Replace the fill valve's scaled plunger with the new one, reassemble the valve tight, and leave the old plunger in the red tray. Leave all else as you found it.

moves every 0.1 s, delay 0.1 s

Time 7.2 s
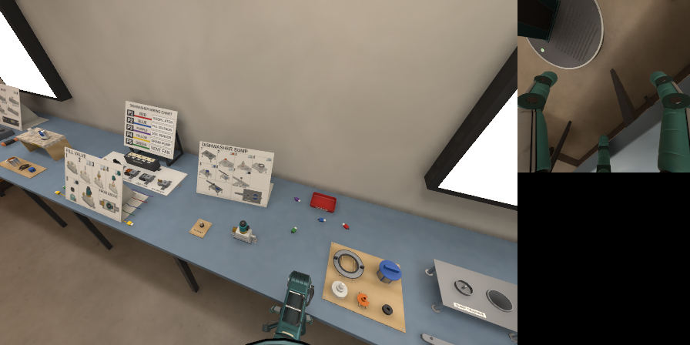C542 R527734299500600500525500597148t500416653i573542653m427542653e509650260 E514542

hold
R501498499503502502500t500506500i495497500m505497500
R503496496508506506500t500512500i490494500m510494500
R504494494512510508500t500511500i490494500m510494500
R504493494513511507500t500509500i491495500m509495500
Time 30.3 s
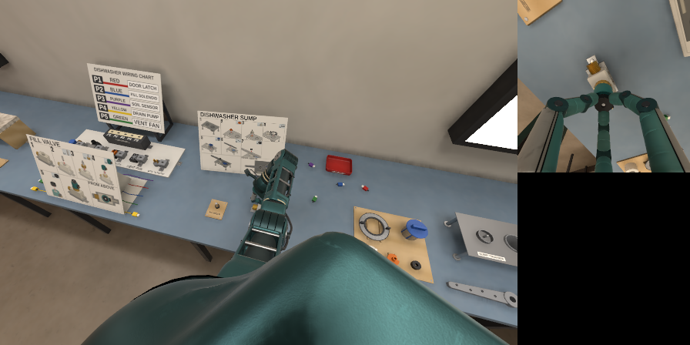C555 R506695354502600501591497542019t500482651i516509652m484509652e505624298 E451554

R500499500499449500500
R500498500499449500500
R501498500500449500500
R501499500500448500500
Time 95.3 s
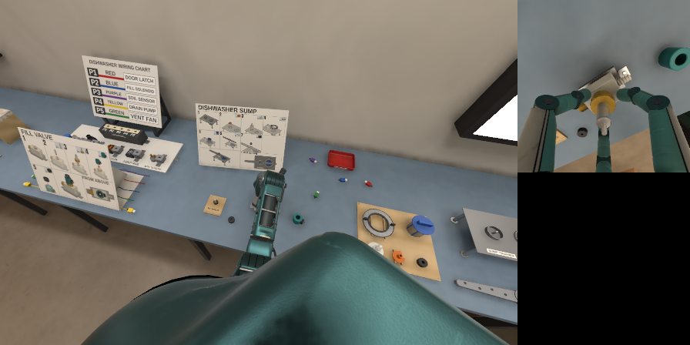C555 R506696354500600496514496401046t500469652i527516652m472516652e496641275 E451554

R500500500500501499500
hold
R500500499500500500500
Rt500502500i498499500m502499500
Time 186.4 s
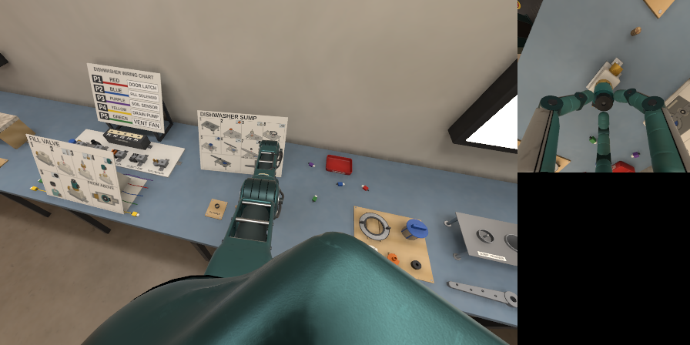C555 R506694354499600501499499600036t500474652i523513653m478513652e499612310 E451554

R499500500501448499500
R499500499500448500500
R500500499500449500500
R500501500500449500500
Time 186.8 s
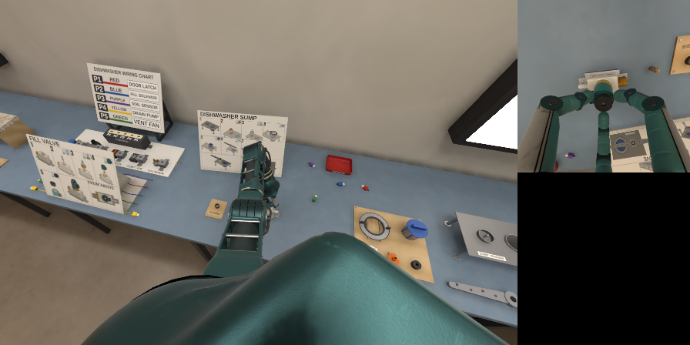C555 R506694354499600501429499571036t500474652i523513653m478513652e492623302 E451554

R500501499500448499500
R500500499501448499500
R500500499501448500500
R499500499500449500500
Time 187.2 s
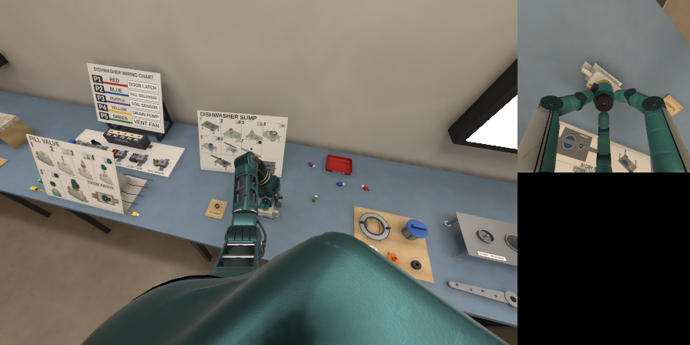C555 R506694354499600500400499501036t500474652i523513653m478513652e489634288 E451554

R500500499500449500500
R500501500500448500500
R501501500501448500500
R501500500501452500500
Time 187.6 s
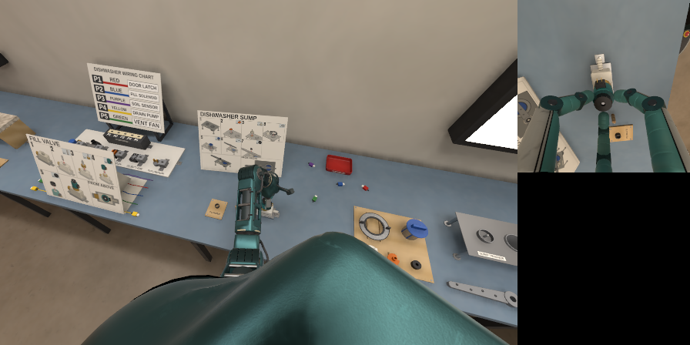C555 R506694354499600498429498430036t500474652i523513653m478513652e491640277 E451554

R501499500501471500500
R500500500501490501500
hold
hold
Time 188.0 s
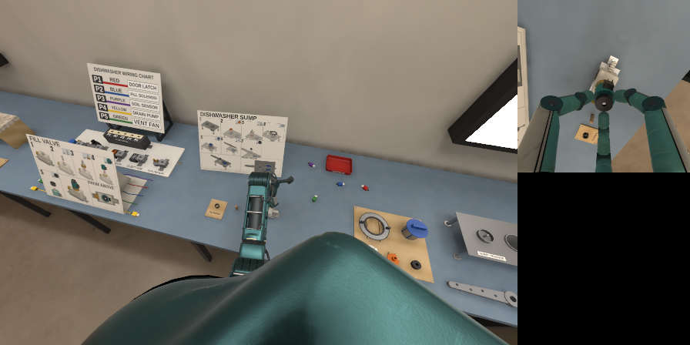C555 R506694355500600500467500406036t500474652i523513653m478513652e493642273 E451554

R500500499499501500500t500503500i497498499m502499500
Rt500505500i495497499m503498500
R500500500500502500500t500505500i495497500
R500500500500503500500t500505500i496498500m504498500
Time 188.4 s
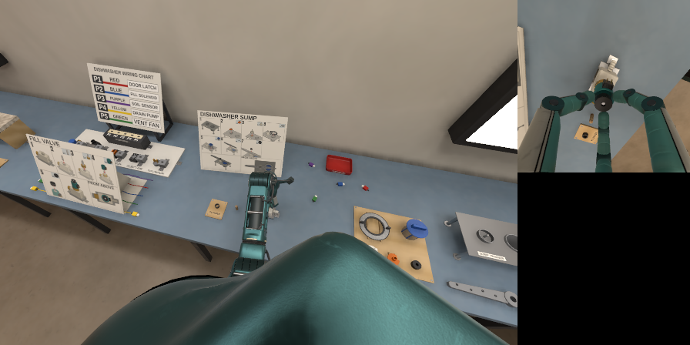C555 R506694354500600499467499406031t500476652i521512652m479512652e493642273 E451554

R500500500500505500500t500505500i496498500m503498500
R500500500500510500500t500500499i496497500m504498500
R500500499499525500500t500502499i499499499m501499499
R500500499499542500500t500514494i484491491m515491492
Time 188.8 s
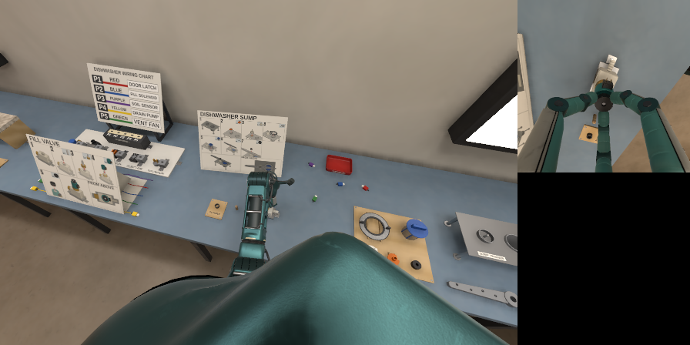C555 R506694354499600499458499409024t500480653i517510653m482510653e493642273 E451554

R500500500500550499500t500526486i472484479m528484480
R500500500500552499500t500533480i464479470m536479470
R499499500500552500500i465480471
R499499500500551500500t500530481
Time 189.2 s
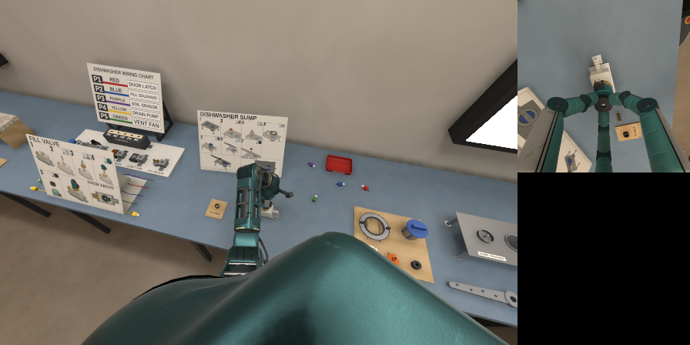C555 R506694354499600499410499457020t500482652i515508651m483510651e490638280 E451554

R499499501500551500500m536479471
R499499501499551500500
R500499501499551500500
R500499501500552500500
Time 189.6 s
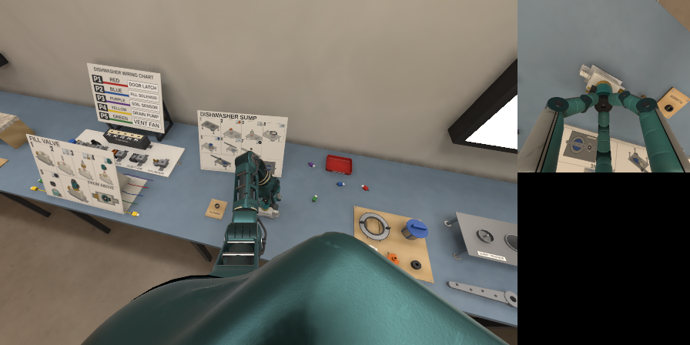C555 R506695354499600500405499532019t500482651i514508651m483510651e490630294 E451554

R500499501500552500500
R501498501500551501500
R501498501500551501500
R501499501500552501500
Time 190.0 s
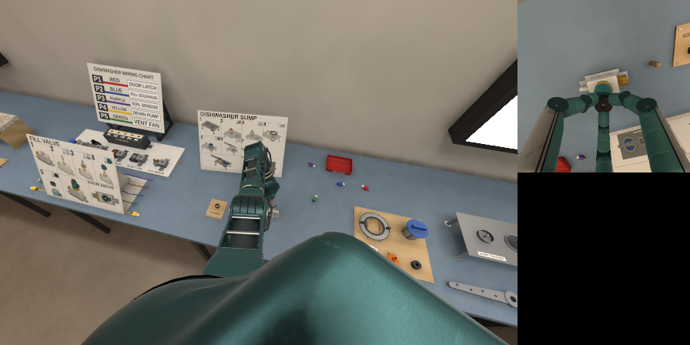C555 R506695354500600501454499589019t500482651i514508651m483510651e494618306 E451554

R502499501500552501500
R502498500501552501500
R502499500501553500500
R502499500501552501500
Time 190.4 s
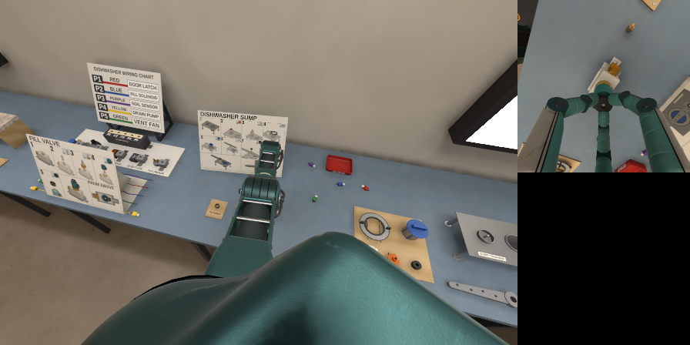C555 R506695354501600501530499596019t500482651i514508651m483510651e501612310 E451554

R502499500501552501500
R502499499501552501500
R502499499501553501500
R502499499501553500500
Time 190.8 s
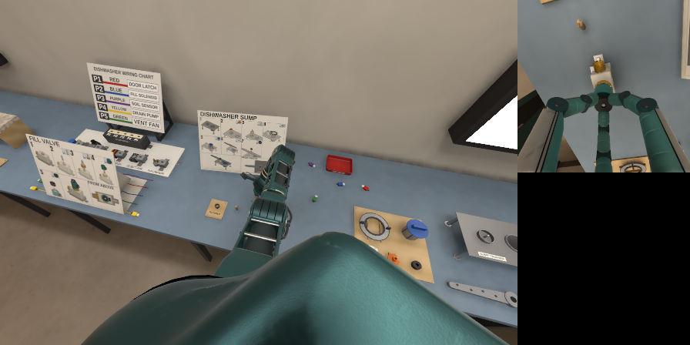C555 R506695354502600500588499548019t500482651i515508651m483510651e505622300 E451554

R502499498501552500500
R501499498502552500500i466481472m536478470
R501499498502552500500
R501499498501552500500
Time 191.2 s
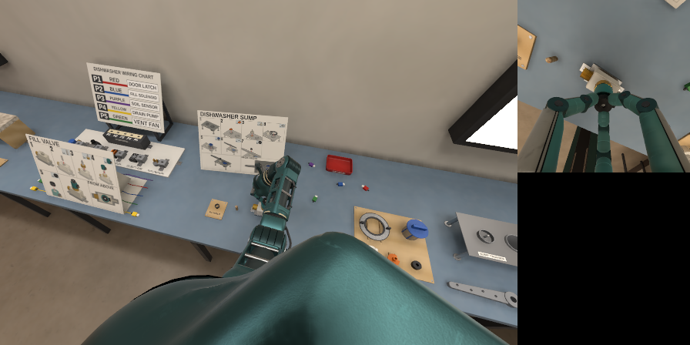C555 R506695354502600498596498472019t500482651i514508651m483510651e504633287 E451554

R500499498501552500500
R500499498501552500500
R500499498502552499500i466481473m536478470
R499499498502549499500i466481473m536478470
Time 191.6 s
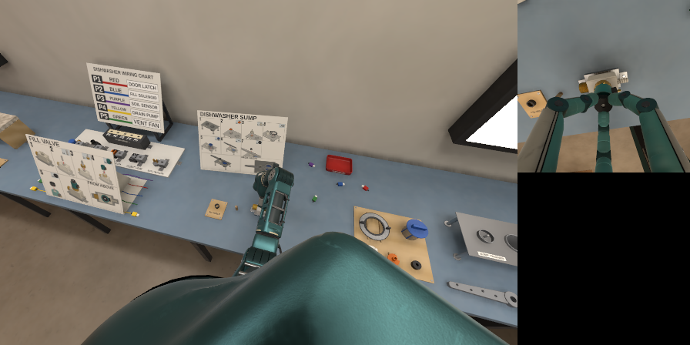C555 R506695354500600497549498413019t500482651i514508651m483510651e499640276 E451554

R499498499502531499500i466482473m536478470
Ri466482473m536478470
Ri466482473m536478470
Ri466482473m536478470
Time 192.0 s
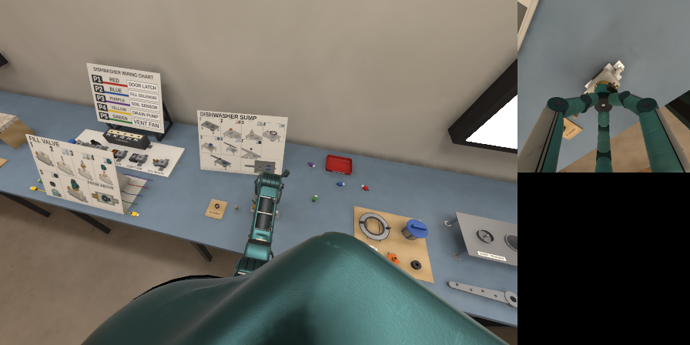C555 R506695354500600498504498400019t500482651i514508651m483510651e495642272 E451554

Rt500523487i473485481m529482479
R499498499500499500500t500508496i490495495m511493495
R499498499500497500500t500499500i501500500m500500501
R499499499501496500500t500499500m499501500
R499499499501492500500t500499500i501500500m499501500
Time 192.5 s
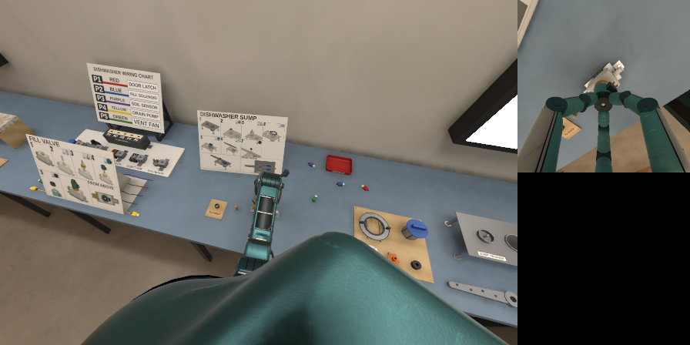C555 R506694354500600498507498400023t500479652i516509652m482510652e495642273 E451554

R500500499500475500500t500499499i501500499m498501499
R500500500500458500500t500498499i503502499m497502499
R500499501500450501500t500498499
R500499501500448501500i502501500m499501500
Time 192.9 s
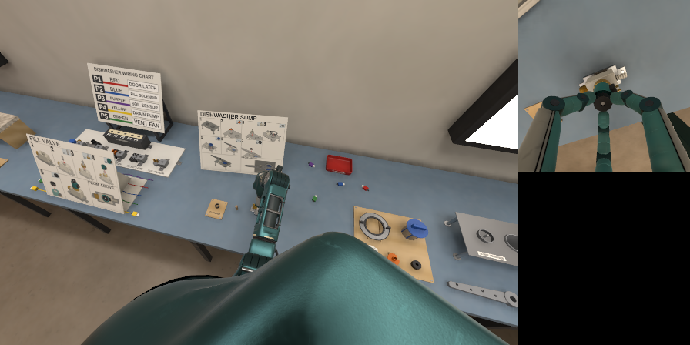C555 R506695354501600498549498413028t500477652i518511651m480512651e498641275 E451554

R501499501501448501500
R501500501500448501500i501501501m500500501
R500499501500448500500t500499501i502501501m499501501
R500499501500449500500i502501501
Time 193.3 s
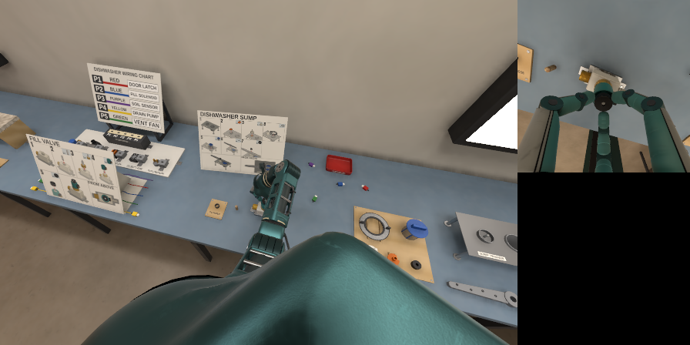C555 R506695354501600499596498473032t500476651i520512652m479512652e503635285 E451554

R500500500500449500500t500499501i502501501
R500499500499448500500t500499500
R500499501499448500500t500499500
R499499501500449501500
